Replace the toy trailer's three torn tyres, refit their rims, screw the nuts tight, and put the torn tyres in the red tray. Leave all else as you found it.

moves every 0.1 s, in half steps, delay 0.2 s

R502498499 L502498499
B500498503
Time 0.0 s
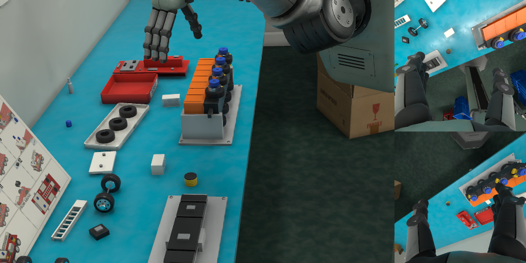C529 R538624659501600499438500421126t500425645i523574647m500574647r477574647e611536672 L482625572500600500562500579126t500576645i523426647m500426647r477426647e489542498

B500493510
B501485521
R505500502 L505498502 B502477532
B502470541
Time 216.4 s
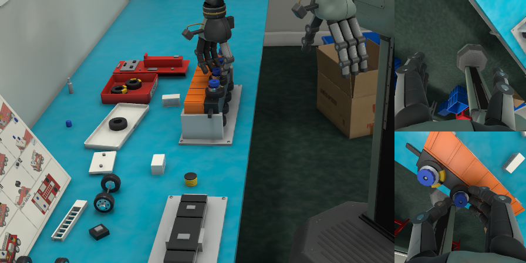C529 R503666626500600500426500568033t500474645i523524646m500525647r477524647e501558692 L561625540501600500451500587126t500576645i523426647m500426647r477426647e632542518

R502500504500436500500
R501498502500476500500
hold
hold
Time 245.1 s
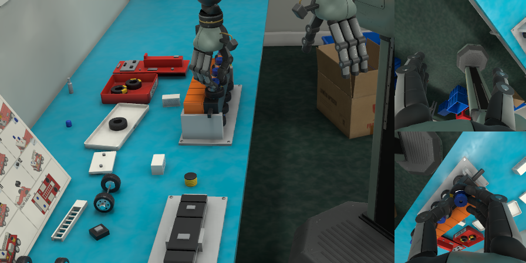C529 R500666609500600500427500432022t500481644i523516646m500521647r477517645e496570678 L561625539501600500451500587126t500576645i523426647m500426647r477426647e632542518

R499498503500394500500
R498496501500390500500
R498498501500390500500m500489497r500499500e509480491
R498498501501390502500i500499500
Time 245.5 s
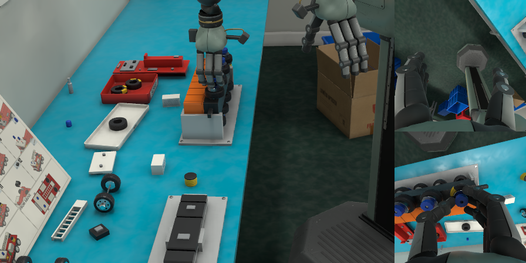C529 R500666609500600500495500400022t500482644i523513645m500522647r477513644e497567678 L561625539501600500451500587126t500576645i523426647m500426647r477426647e632542518

R500496500501390502500
R500498500500392500500e511480490
R500498500500392500500
R500496500501392502500
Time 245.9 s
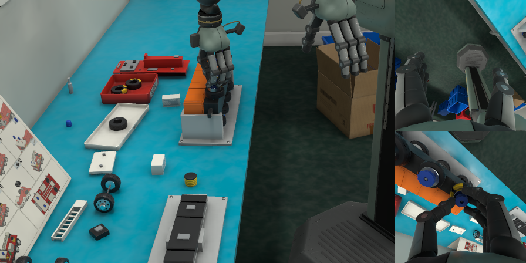C529 R500666609500600500570500428022t500483644i523512645m500522647r477513644e500562677 L561626539501600500451500587126t500576645i523426647m500426647r477426647e632542518

R503498501501392502500e512480488
R503498501501392502500m500487497r500499500
R503498501501392502500
R501496502500392500500e502500495
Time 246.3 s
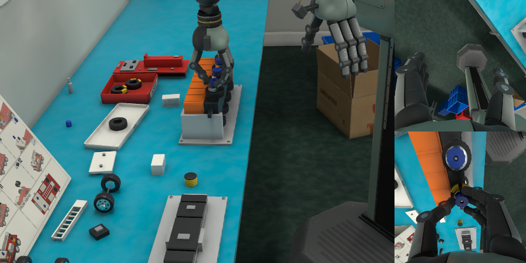C529 R500666609500600500600500501022t500483644i523512645m500522647r477513644e502557675 L561625539501600500451500587126t500576645i523426647m500426647r477426647e632542518

R501498502500392500500
R503498501501390502500e500502496
R504498503501390502500t500509497
R504498503500392500500m500488496r500501500
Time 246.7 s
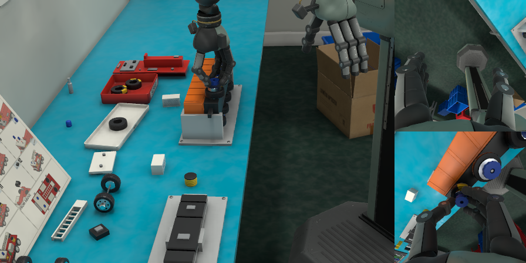C529 R500666608500600500567500574022t500482644i523512645m500522647r477512644e503557674 L561626539501600500451500587126t500576645i523426647m500426647r477426647e632542518

R504498503500392500500t500508497e497504499
R502498504501392502500i500501501m500489497r500501501
R502498504499392503500e496506502
R502498504498392501500t500508497m500490497
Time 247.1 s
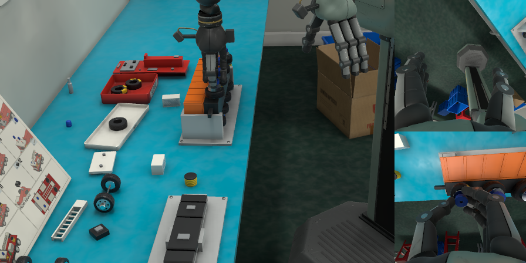C529 R500666608500600500492500600022t500482645i523512645m500521647r477513645e503556674 L561625539501600500451500587126t500576645i523426647m500426647r477426647e632542518

R502498504500392500500
R502498504501390502500t500508498e498504496
R502498504501392502500t500507498r500501500
R500496504500418500500m500491497
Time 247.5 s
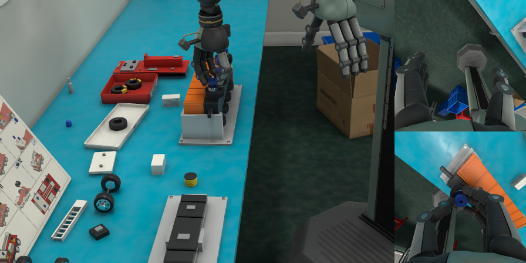C529 R500666608500600500421500562022t500482645i523513645m500521647r477513645e503556674 L561625539501600500451500587126t500576645i523426647m500426647r477426647e632542518

R500492504500458500500t500506498i500501500
R502490504r500501500
R501494502
hold
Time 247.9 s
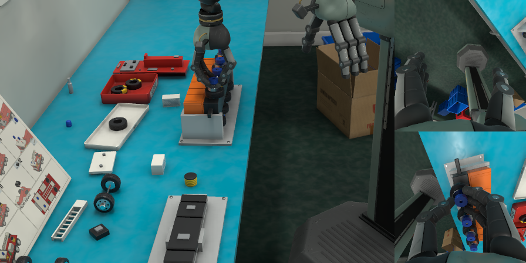C529 R500664609500600500404500528022t500481645i523513646m500521647r477514645e504554674 L561626539501600500451500587126t500576645i523426647m500426647r477426647e632542518

hold
R501488502500520500500t500507498
R502476504500544500500i500499500m500490497r500499500
R502476514500558500500
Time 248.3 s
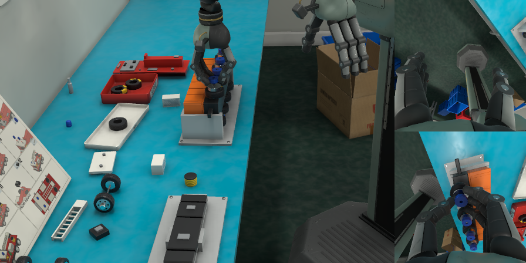C529 R500664608500600500406500534022t500481645i523514646m500521647r477515645e504554675 L561626539501600500451500587126t500576645i523426647m500426647r477426647e632542518

R504482522499564498500
R506490531499568498500
R506496537500568500500t500506498m500491498
R506500539500568500500i500501500m500492498r500501500
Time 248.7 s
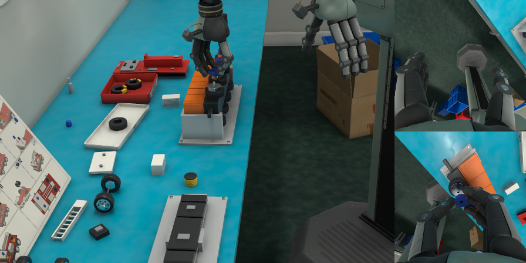C529 R501660613501600500432500573022t500482645i523513645m500521647r477514645e503555681 L561625539501600500451500587126t500576645i523426647m500426647r477426647e632542518

R506500539500568500500t500505499e495508536
R506500541500568500500e497506535
R506498541500568500500t500504499i500501500m500491497e498508537
R507498539500570500500
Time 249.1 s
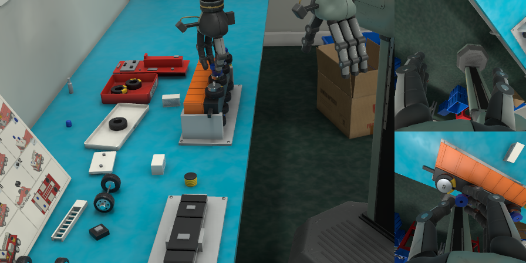C529 R502660621500600500477500597023t500481645i523514646m500522647r477514645e502557689 L561625539501600500451500587126t500576645i523426647m500426647r477426647e632542518

R507498539500570500500m500492498
R506498539500568500500r500501500
R505500538500568500500m500491497
R506500539500568500500e501508535
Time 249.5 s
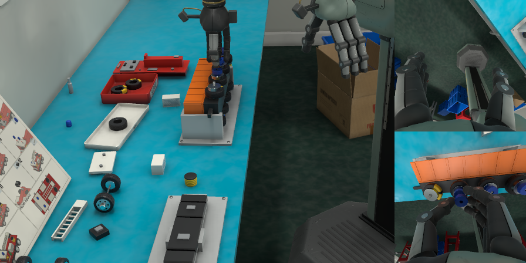C529 R503660629500600500529500596023t500481645i523514646m500521647r477515645e501560698 L561625539501600500451500587126t500576645i523426647m500426647r477426647e632542518

R507500539500568500500e504506536
R507498539500568500500t500505498e504510536
R507498539500568500500t500506498r500499500e504512536
R506498537500568500500t500507498i500499500e504510536
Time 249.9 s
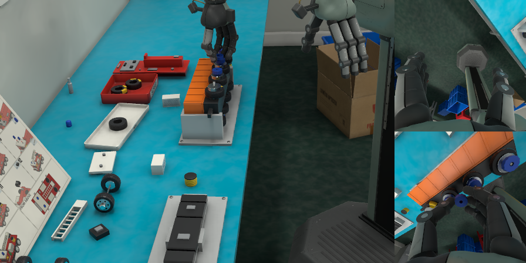C529 R504660638500600500572500569022t500481645i523514646m500521647r477515645e502562707 L561626540501600500451500587126t500576645i523426647m500426647r477426647e632542518

R506502537502562499500m500490498e503510534
R503508525502542499500r500499500e500510522
R503514512500522500500
R504516503500510500500t500505498m500491497
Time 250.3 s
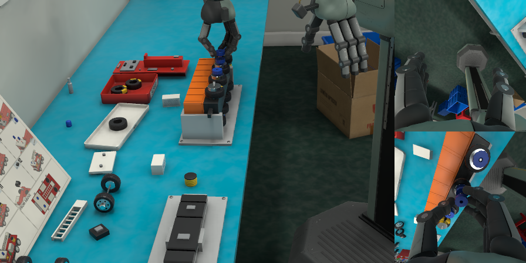C529 R505661645500600500595500532022t500482645i523514646m500521647r477514645e503564714 L561625540501600500451500587126t500576645i523426647m500426647r477426647e632542518

R503512501t500504498i500501500m500492497r500501500
Rt500503499i500502500
R501502502m500493498r500502500
Rt500505499i500500501m500491498r500500501
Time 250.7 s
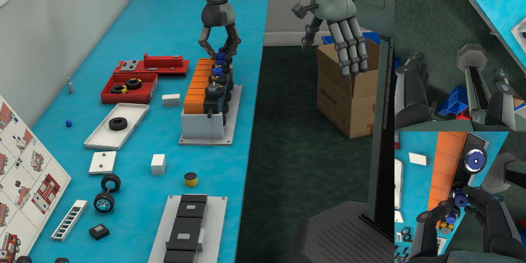C529 R505663645500600500596500528023t500481645i523515646m500521647r477515645e502566714 L561625540501600500451500587126t500576645i523426647m500426647r477426647e632542518

Rt500509497i500498499m500489497r500498499
Rt500510496i500497499r500497499
Rt500509497
Rt500507498i500499500m500490498r500500501
Rt500499502i500513504m500498501r500513505
Rt500478506i500541506m500517504r500543506
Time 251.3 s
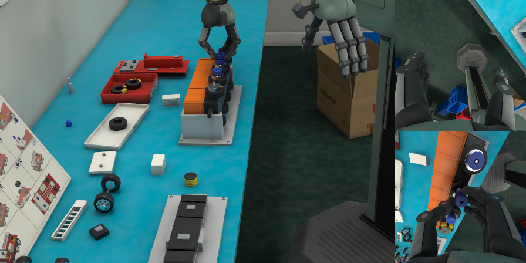C529 R505663645500600500596500528022t500482644i523513645m500522647r477513645e502566714 L561625540501600500451500587126t500576645i523426647m500426647r477426647e631542518

Rt500460505i500568497m500538503r500570495
Rt500451500i500569486m500546499r500572482
Rt500460496m500534496r500549479
Rt500475495i500522488m500521495r500524485
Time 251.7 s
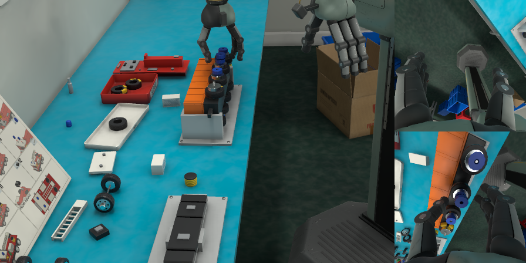C529 R505663645500600500596500528084t500452651i523573647m500553652r477576646e502566714 L561625540501600500451500587126t500576645i523426647m500426647r477426647e632542518

Rt500487496i500513491r500511491
Rt500492497i500510492r500506495
R502496499t500497498m500499499
R502486499500504500500t500502499m500495500
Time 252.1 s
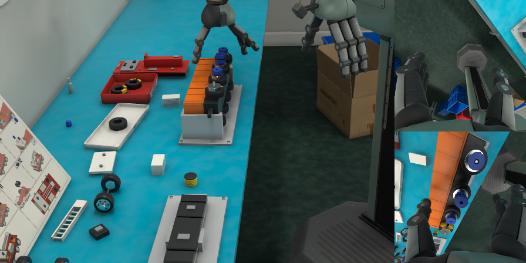C529 R505663645500600500596500528126t500428646i523600632m500573647r477601630e502566714 L561625540501600500451500587126t500576645i523426647m500426647r477426647e632542518

R501476497500508500500t500507499m500491500
R499476480498514501500t500509500m500490500
R498484459498518501500t500510500m500489500
R495492434500522500500t500509500m500490500
